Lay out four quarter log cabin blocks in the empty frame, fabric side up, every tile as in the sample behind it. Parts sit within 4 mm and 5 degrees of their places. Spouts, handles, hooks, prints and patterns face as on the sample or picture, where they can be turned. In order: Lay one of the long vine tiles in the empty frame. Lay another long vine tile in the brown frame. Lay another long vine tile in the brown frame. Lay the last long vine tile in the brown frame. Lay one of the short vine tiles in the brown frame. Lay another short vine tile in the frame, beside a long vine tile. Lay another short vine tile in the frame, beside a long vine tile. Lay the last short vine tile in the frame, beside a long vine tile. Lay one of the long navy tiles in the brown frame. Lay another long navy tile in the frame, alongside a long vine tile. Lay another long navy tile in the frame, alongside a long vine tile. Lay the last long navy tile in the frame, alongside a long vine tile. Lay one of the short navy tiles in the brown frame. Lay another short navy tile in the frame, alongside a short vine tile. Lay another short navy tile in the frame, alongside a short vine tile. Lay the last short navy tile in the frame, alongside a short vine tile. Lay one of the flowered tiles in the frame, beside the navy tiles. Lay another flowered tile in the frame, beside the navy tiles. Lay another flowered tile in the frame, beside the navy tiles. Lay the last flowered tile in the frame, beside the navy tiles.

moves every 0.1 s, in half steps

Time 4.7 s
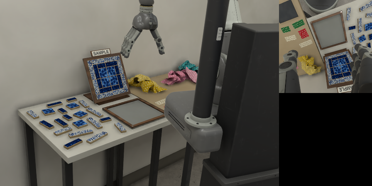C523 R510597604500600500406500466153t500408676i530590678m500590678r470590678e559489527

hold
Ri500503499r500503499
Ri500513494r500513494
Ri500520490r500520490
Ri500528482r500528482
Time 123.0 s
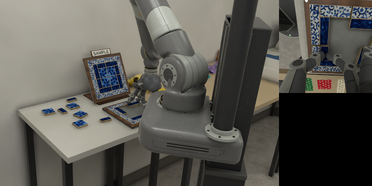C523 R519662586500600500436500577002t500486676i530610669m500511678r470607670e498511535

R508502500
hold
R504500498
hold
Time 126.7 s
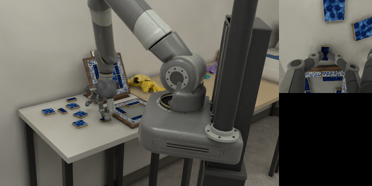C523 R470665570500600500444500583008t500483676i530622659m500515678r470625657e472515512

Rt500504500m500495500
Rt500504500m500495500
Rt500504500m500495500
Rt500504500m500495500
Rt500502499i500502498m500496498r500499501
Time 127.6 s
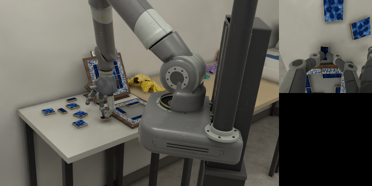C523 R471661570500600500442500582002t500486676i530618663m500511678r470618662e473513511

R514474503500476500500i500495503r500495504
R526482509500454500500i500497502
R536488510500434500500
R541494514498426500500
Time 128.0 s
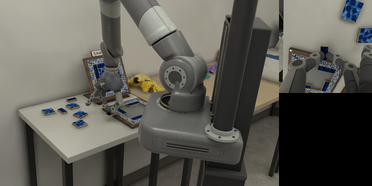C523 R477657572500600500415500552002t500486676i530610669m500511678r470615665e481508514

R543498514498424500500
R543500514500422500500
R543500512500422500500e543488530
R543500512500422500500e543492528
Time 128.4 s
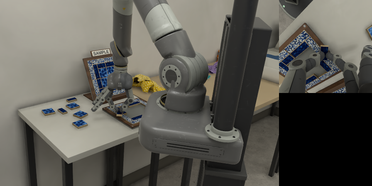C523 R487657575500600500400500494002t500486676i530610669m500511678r470615666e492505522

R543500514500422500500e547492528
R543500514500426500500
R536500510500432500500
R526500507500450500500
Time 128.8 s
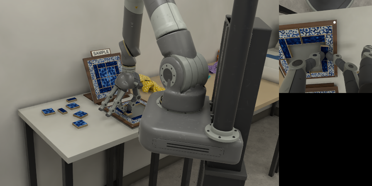C523 R494657577500600500415500447002t500486676i530610669m500511678r470615666e503503528

R516500505500472500500
R506500502500488500500
hold
hold
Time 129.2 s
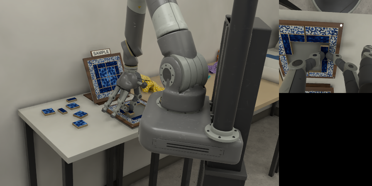C523 R497657578500600500423500436002t500486676i530610669m500511678r470615666e506503529

R500506500502500500500
R502512498
R502516498
R500518500500498500500
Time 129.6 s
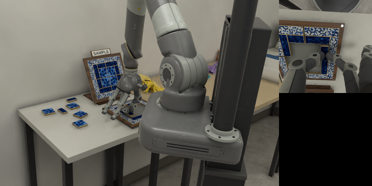C523 R497659578500600500424500435002t500486676i530610669m500511678r470615666e505504530

R500516500
R500512500
R500506496
R500502492
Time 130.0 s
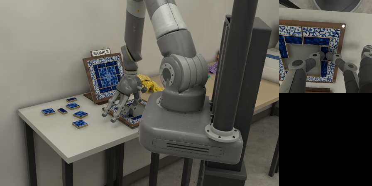C523 R497662577500600500424500435002t500486676i530610669m500511678r470615666e505505532

hold
R500498496
hold
hold
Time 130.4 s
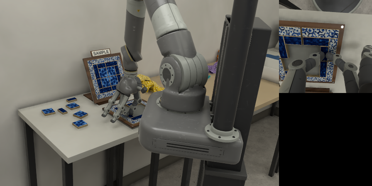C523 R497662577500600500424500435002t500485676i530610669m500511678r470615666e505505532

Ri500505496r500499501
Rt500502499i500509493m500498498r500502499
Rt500498500i500507494m500503500r500507494
Rt500496500i500515488m500506500r500510492
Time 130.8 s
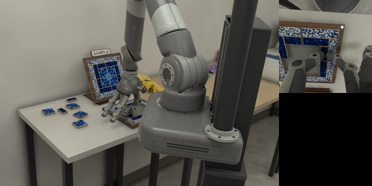C523 R497662577500600500424500435004t500485676i530613667m500511677r470616664e505505532

Rt500495500m500507501r500510492
Rm500504500r500509492
Rt500498500i500505496m500502500r500504496
Ri500502498
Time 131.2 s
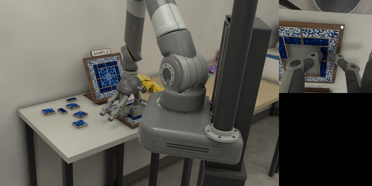C523 R497662576500600500424500435013t500481676i530624658m500517678r470625657e505505532

hold
R498488500
R496474500
R486470501
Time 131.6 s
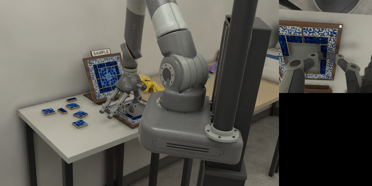C523 R496659577500600500424500435013t500481676i530625657m500517678r470625657e505503530

R468474503
R436482509
R408488510
R394496511500498500500
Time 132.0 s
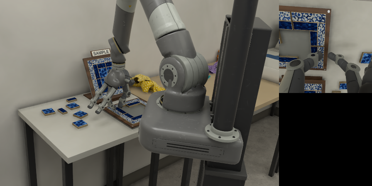C523 R480655578500600500424500435013t500481676i530625657m500517678r470625657e499503526

R390498511500496500500e439526489
R392500511
R390500511500498500500
R392500511
